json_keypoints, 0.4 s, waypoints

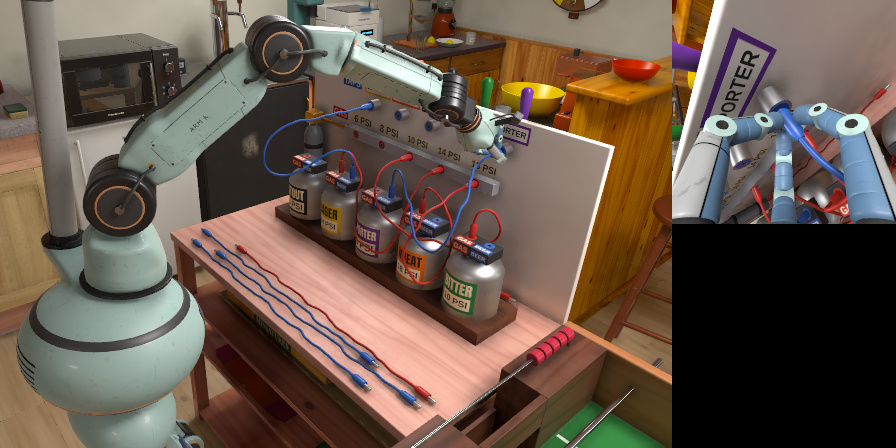R 759 -231 387, 79 3 -61, -61 -3 -80, 14, tips 0 -8 142, 16 10 145, -16 9 145. Base. Camera -306 -945 844, 57 67 -47, 78 -63 3
{"arm": {"points": [663.3, -235.4, 459.3, 769.0, -231.0, 400.1, 748.4, -231.9, 373.1], "thumb": [0.0, -8.4, 141.7], "index": [15.9, 9.6, 145.0], "middle": [-15.7, 9.0, 144.8]}, "base": [0.0, 0.0, 0.000]}

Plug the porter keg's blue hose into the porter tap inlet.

{"arm": {"points": [643.5, -237.2, 441.9, 756.0, -230.6, 397.2, 738.8, -228.6, 367.4], "thumb": [0.0, -9.3, 141.8], "index": [16.4, 9.8, 144.9], "middle": [-15.1, 8.2, 144.8]}, "base": [-0.2, 0.0, 0.000]}
